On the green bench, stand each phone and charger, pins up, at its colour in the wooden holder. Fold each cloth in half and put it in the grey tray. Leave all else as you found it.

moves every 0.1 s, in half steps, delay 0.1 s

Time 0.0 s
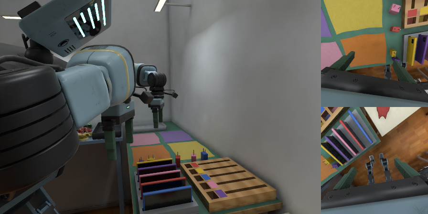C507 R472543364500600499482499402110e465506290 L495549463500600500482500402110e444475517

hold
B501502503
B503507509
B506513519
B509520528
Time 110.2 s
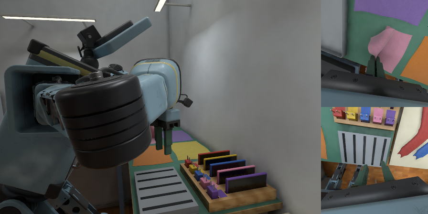C507 R500550378500600500554500416036e483508304 L469566538494596527521527406003e421477567

hold
hold
hold
hold
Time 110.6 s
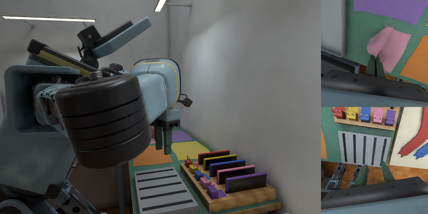C507 R500550378500600500554500416036e483508304 L469566538494596526520527406003e421476567

hold
hold
hold
hold
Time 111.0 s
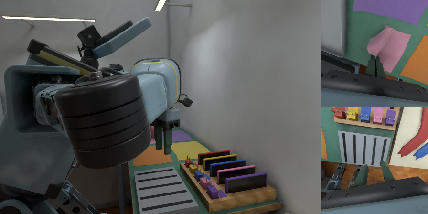C507 R500550378500600500554500416036e483508304 L469566538494596526520527406003e421476567

hold
hold
hold
hold
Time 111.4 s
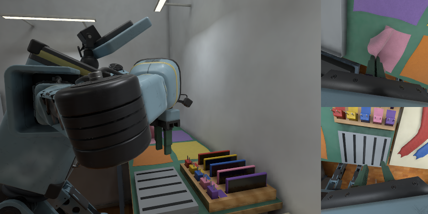C507 R500550378500600500554500416036e483508304 L469566538494596526520527406003e421476567

hold
hold
hold
hold
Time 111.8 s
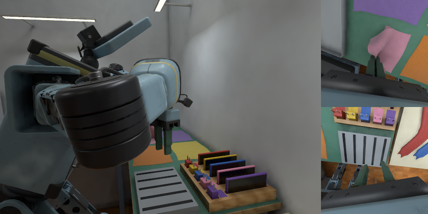C507 R500550378500600500554500416036e483508304 L469566538494596526520527406003e421476567

hold
hold
hold
hold
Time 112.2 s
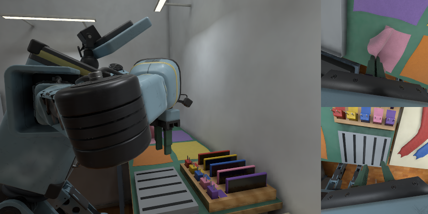C507 R500550378500600500554500416036e483508304 L469566538494596526520527406003e421476567

hold
hold
hold
hold
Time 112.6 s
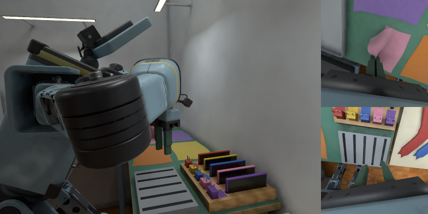C507 R500550378500600500554500416036e483508304 L469566538494596526520527406003e421476567

hold
hold
hold
hold
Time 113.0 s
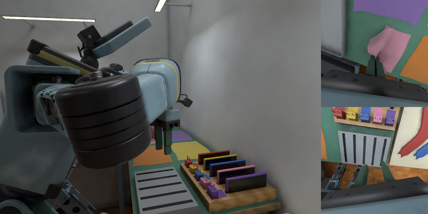C507 R500550378500600500554500416036e483508304 L469566538494596526520527406003e421476567

L502504495504500500500
L504510486508500501500
L506516476512500503500
L507520470514500504500
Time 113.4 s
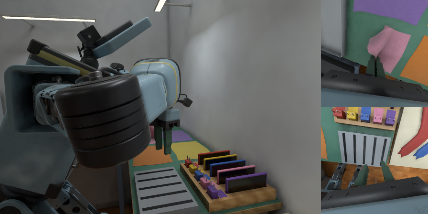C507 R500550378500600500554500416036e483508304 L469567536494595529520530407003e425475565

L507526464516500503500e588498460
L509532460518500504500e589520467
L507536464518500504500e585540470
L507538470516500503500e573546473
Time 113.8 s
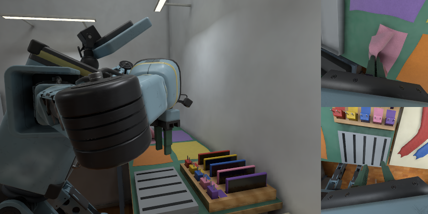C507 R500550378500600500554500416036e483508304 L471573529491591541520542411003e443475557

L505542474514500504500e563550476
L506542476512500503500e554556478
L505538478512500503500e546558481
Re500504500 L504534482512500503500e539556482
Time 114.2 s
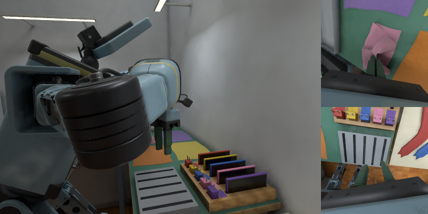C507 R500550378500600500554500416036e483509304 L472581523489586550519552416003e457486552

L503526488508500501500e526540485
L501518492504500500500e515526491
Le502518501
hold
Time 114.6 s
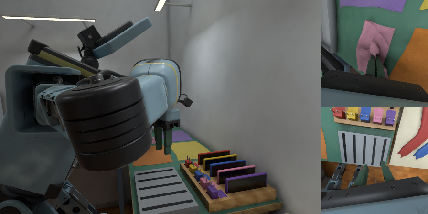C507 R500550378500600500554500416036e483509304 L473587520487582556518557420003e463495549

hold
hold
hold
L500500500
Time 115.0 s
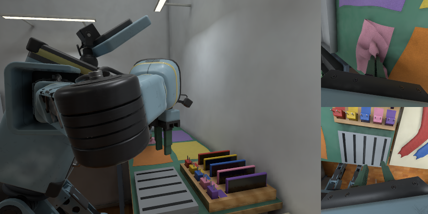C507 R500550378500600500554500416036e483508304 L473587520488582556518557420003e463496549

L500500500502500501522
hold
hold
hold
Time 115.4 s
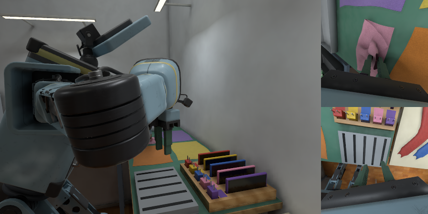C507 R500550378500600500554500416036e483508304 L473587520487582556518558420024e463496549

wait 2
L502494495496500498500
L503486488494500499505
L504476482490500498500
L505472478488500497500
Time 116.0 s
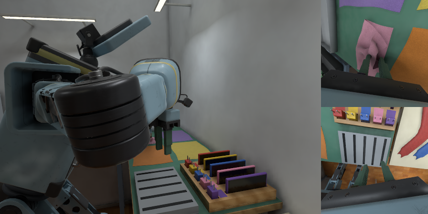C507 R500550378500600500554500416036e483508304 L473586519488583555518556419025e463495549

L503474484486500496500
L502476495486500496503
L498478504484500497500
L499478508480500496500
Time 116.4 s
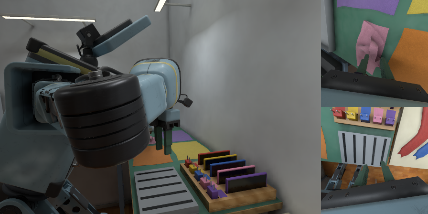C507 R500550378500600500554500416036e483508304 L474580516490588546519547414033e458491552

L497474512476500494500
L497470516474500495504
L496466520472500494500
L496464520470500493500
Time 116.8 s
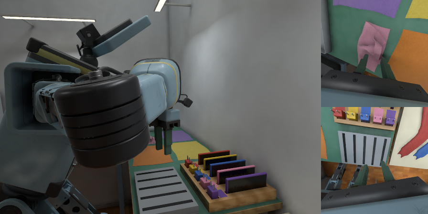C507 R500550378500600500554500416036e483508304 L473575518493595531521531407037e444489562

L496464518470500493500
L497468516475500493503
L496476514480500496500
L498480510484500497500
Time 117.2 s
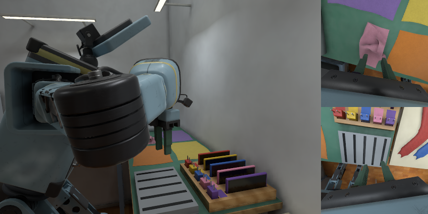C507 R500550378500600500554500416036e483508304 L473567522498600510521510403040e423491571

L499486506488500497500
L499492506494500499500
L498496504
hold
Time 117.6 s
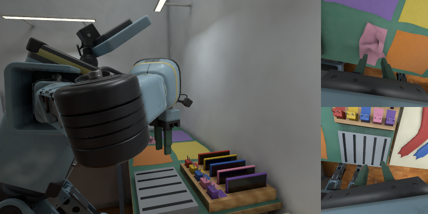C507 R500550378500600500554500416036e483508304 L472564524500600500521500402040e415494573

hold
hold
B500499503
B500497512
B500495526
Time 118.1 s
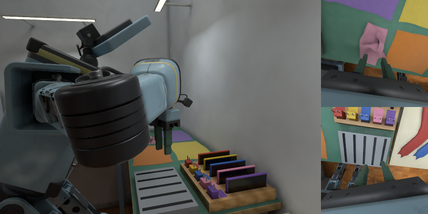C507 R500550378500600500554500416036e483508304 L472564524500600500521500402040e415494573

B499492540
B499489552
B500487561
B500486568
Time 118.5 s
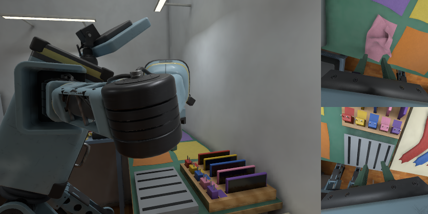C507 R505550386500600500563500422036e496508310 L461564528500600500532500405040e399494570

B500485573
L502500501 B500485575
B500485575
B500486573
